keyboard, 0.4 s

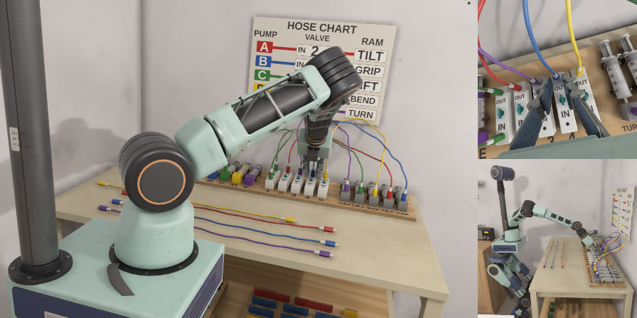R 273 426 1247, 16 78 60, 96 1 -26, 21. Camera 1295, 2 31 95, 100 -7 0

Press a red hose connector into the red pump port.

> a1 r5 s3 z7
